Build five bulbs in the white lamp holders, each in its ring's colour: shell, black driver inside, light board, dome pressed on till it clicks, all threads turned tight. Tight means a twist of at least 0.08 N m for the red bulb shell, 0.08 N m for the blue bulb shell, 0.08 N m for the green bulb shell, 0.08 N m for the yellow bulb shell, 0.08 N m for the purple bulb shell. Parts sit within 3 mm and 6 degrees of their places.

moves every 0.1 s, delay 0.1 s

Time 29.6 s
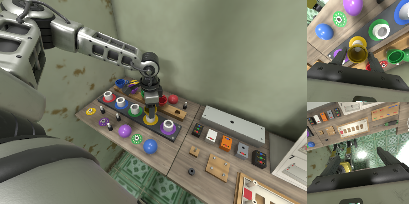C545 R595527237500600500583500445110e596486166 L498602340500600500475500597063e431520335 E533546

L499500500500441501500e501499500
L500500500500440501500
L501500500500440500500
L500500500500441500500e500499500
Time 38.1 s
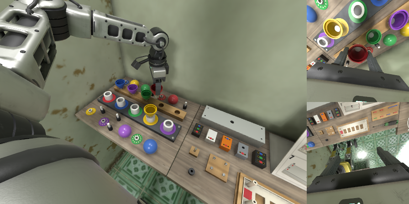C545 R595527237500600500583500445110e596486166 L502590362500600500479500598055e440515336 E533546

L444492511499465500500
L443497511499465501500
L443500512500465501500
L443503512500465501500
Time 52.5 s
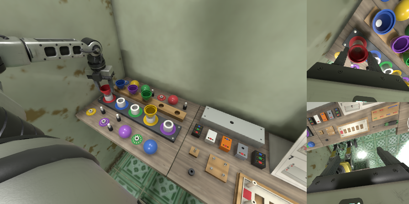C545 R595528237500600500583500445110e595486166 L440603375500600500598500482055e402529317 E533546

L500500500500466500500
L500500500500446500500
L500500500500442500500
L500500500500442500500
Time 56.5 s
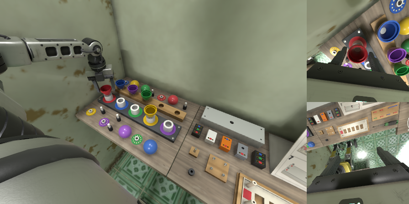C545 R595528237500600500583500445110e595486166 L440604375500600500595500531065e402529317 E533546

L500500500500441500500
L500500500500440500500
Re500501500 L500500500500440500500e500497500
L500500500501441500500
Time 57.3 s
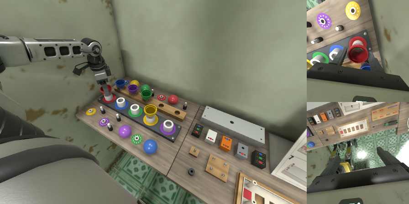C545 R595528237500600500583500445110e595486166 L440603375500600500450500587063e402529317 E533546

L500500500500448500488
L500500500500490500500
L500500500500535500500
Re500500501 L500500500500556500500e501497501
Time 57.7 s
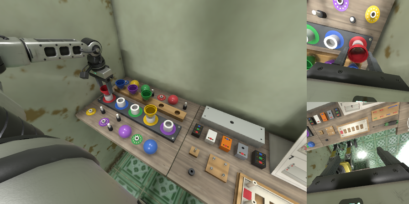C545 R595528237500600500583500445110e595486166 L440603375500600500421500561055e402530317 E533546

L500500500500559500500
L500500500500559500500
L500500500500560500500
L500500500500560500500
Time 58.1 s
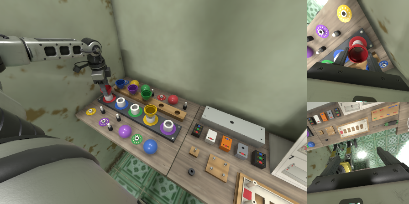C545 R595528237500600500583500445110e595486166 L440603375500600500497500600055e402529317 E533546

L500500500500559500500
L500500500500559500500
L500500500500559500500
L500500500500560500500
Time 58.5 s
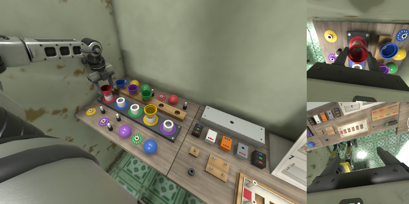C545 R595528237500600500583500445110e595486166 L440604375500600500576500565055e402529317 E533546

Re500500500 L500500500500560500500e501497501
L500500500500559500500
L500500500500555500500
L500500500500535500500
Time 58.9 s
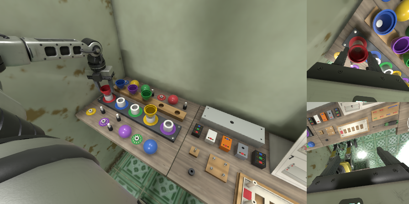C545 R595528237500600500583500445110e595486166 L440604375500600500598500483055e402529317 E533546

L500500500500513500500
hold
L500500500500503500500
hold
L500500500500502500510
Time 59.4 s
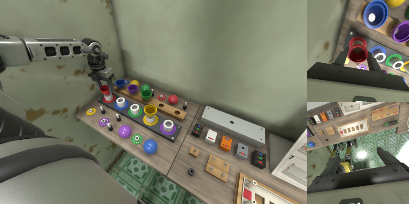C545 R595528237500600500583500445110e595486166 L440604375500600500593500464055e402529317 E533546

L500500500500502500509
hold
hold
hold
hold
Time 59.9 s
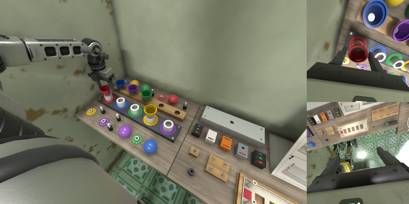C545 R595528237500600500583500445110e595486166 L440604375500600500593500463064e402529317 E533546

L500490500500497500500
L501480502500492500500
L504473507500479500500
L508472513500465500500
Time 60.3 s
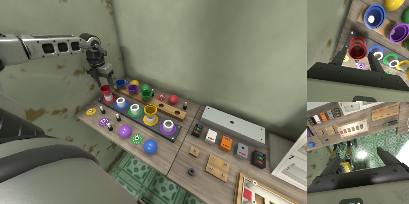C545 R595528237500600500583500445110e595486166 L441598376500600500596500472064e402529317 E533546

L514482521500459500500
L517496528500457500505e528491524
L519508531500456500500
L519514531500456500500
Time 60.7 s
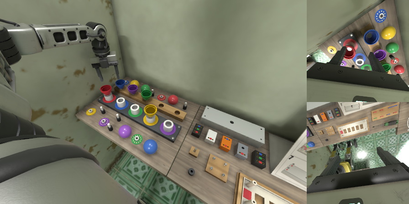C545 R595528237500600500583500445110e595486166 L447592386500600500594500533069e409526323 E533546

L515521525500460500500
L511522519500465500500
L506517510500475500500
L503511504501486500500
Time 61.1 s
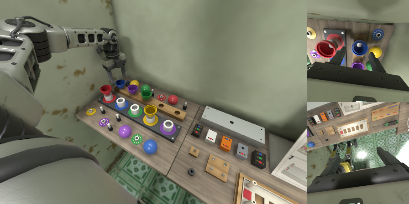C545 R595528237500600500583500445110e595486166 L453601396500600499562501579069e423528332 E533546

L501506501501494500500
hold
hold
hold
hold
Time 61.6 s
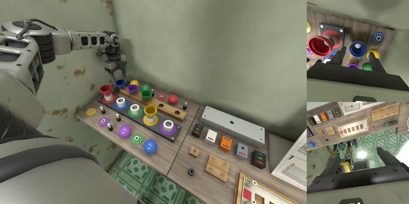C545 R595528237500600500583500445110e595486166 L454603396500600500555500584069e425529333 E533546

L499506500
L499512500
L500514500
L500512500
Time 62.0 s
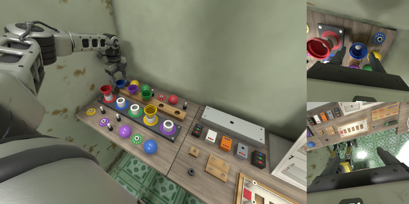C545 R595528237500600500583500445110e595486166 L453606396500600500555500583069e425530333 E533546

L500509500
L500506500
hold
hold
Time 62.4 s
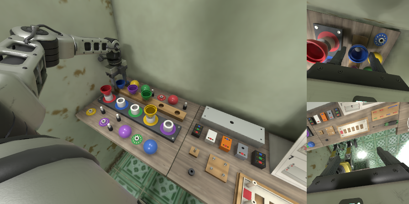C545 R595528237500600500583500445110e595486166 L453610396500600500555500583069e426532333 E533546

L500500500500500500482
hold
hold
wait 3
L500490500500497500500
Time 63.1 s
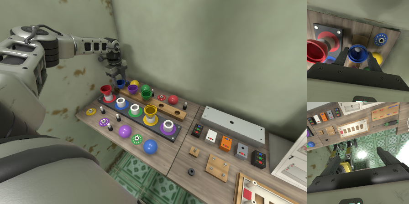C545 R595528237500600500583500445110e595486166 L453610396500600500555500583055e426532333 E533546

L500480500500491500500
L501476499500476500500
L500477498500461500500
L500478498500453500500e496487498
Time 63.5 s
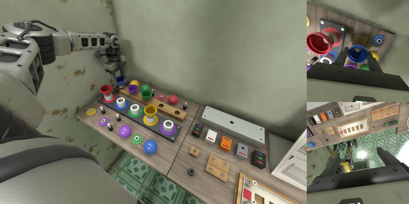C545 R595528237500600500583500445110e595486166 L453603396500600500539500592055e424529333 E533546

L500479497500451500500
L501479495499452500500
L501480493499452500500
L502482490500451501500
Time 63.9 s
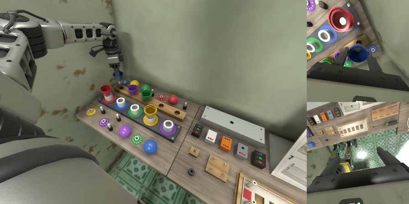C545 R595528237500600500583500445110e595486166 L454594395500600500469500595055e422525331 E533546

L502485487500451501500
L503489484500452500500
L504493481500452500500
L504498480500451500500e487497491
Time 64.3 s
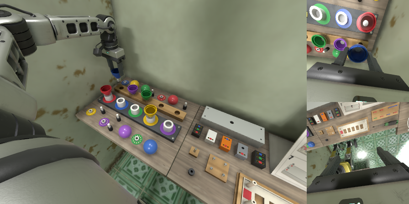C545 R595528237500600500583500445110e595486166 L455587389500600500414500551055e417522328 E533546

L504502480500451500500e488497491
L504504480499451500500
L503506480499451500500
L504506480500451500500
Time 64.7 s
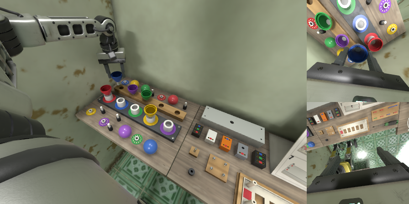C545 R595528237500600500583500445110e595486166 L456587380500600500402500480055e411522325 E533546

L504506480500452500500
L504507480500452500500
L503508480500451500500
L503509481500451500500
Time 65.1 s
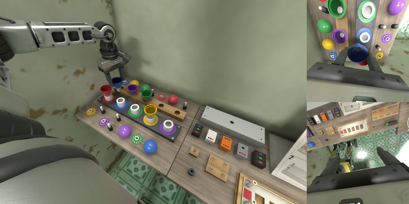C545 R595528237500600500583500445110e595486166 L458590371500600500440500420055e407524322 E533546

L503509483500453500500e494501494
L503509487499462500500e496501497
L502509492499474500500e498501498
L500506496500486500500e499500499
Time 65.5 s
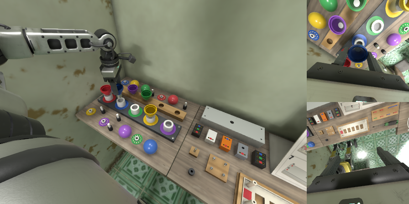C545 R595528237500600500583500445110e595486166 L459594364500600500503500400055e404525319 E533546

L500501499
hold
hold
hold
L500505500
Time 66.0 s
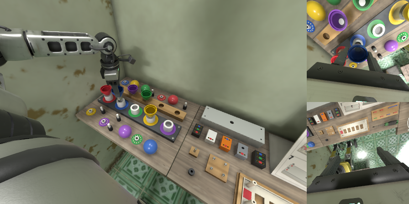C545 R595528237500600500583500445110e595486166 L459595363500600500515500401055e404525319 E533546

L500510501
L500512501
L500510500
L500507500
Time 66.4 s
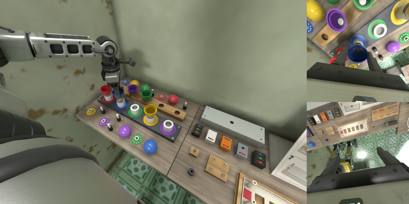C545 R595528237500600500583500445110e595486166 L459599363500600500515500401055e405526320 E533546

L500505500
hold
hold
L499502500500524500500
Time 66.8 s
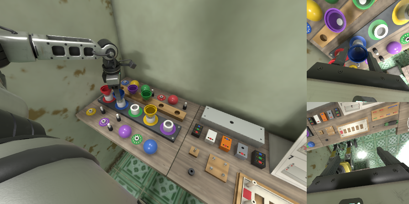C545 R595528237500600500583500445110e595486166 L459601363500600500515500401055e405526320 E533546

L499502500500549500500
L499502500500559500500
L499502500500560500500
L499502500500560500500e502498500
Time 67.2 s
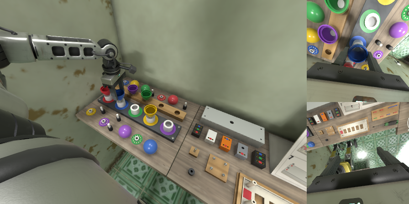C545 R595528237500600500583500445110e595486166 L459601363500600500458500409055e405527320 E533546

L499502501500560500500
L499502501500560500500
L499502501500560500500
L499502501500560500500
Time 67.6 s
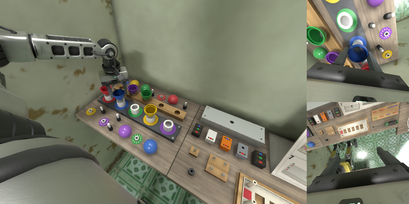C545 R595527237500600500583500445110e595486166 L459600363500600500403500475055e405526320 E533546

L499502501500560500500
L500502501500560500500e501497500
L500502501500560500500
L500502501500560500500
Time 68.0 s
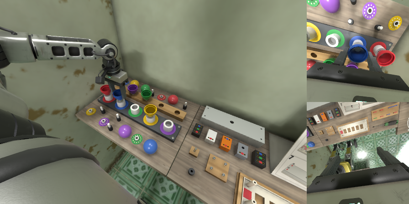C545 R595528237500600500583500445110e595486166 L459601363500600500420500560055e405526320 E533546

L500502500500560500500
L500502500500560500500
L500502500500560500500
L500502500500560500500e501499500
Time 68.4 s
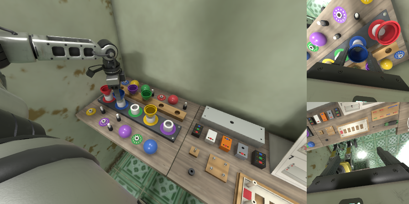C545 R595528237500600500583500445110e595486166 L459601363500600500497500600055e405527320 E533546

L500502500500560500500
L500502500500560500500
L500502500500560500500
L500502500500561500500e501499500
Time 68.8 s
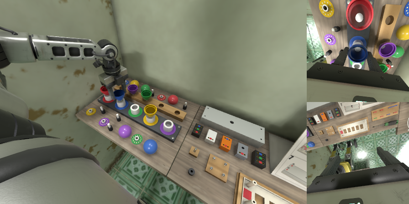C545 R595528237500600500583500445110e595486166 L459601363500600500576500565055e405527320 E533546

L500502500500561500500
L500502500500560500500
L499503500499552500510
L499502500500510500508
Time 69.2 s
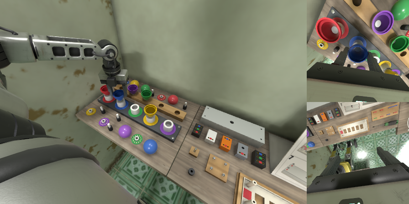C545 R595528237500600500583500445110e595486166 L459601363500600500598500482055e405527320 E533546

L500501500500466500500e500498499
L500500499500445500500
L500500500500441500500
L500500500500440500500
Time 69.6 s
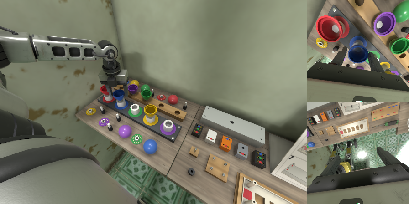C545 R595528237500600500583500445110e595486166 L459602363500600500600500508063e405526320 E533546

L500500500500440500500e501498500
L500500500500441500500
L501499500500441500500
L500500500500441500500
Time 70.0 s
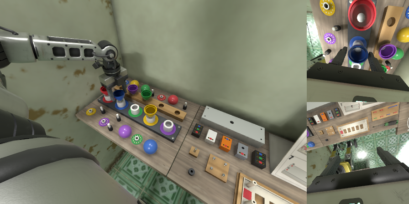C545 R595528237500600500583500445110e595486166 L459602363500600500556500583063e405526320 E533546

L499500500500441500500
L500500500500440500500e502496500
L500500500500440500500
L501500501500441500500
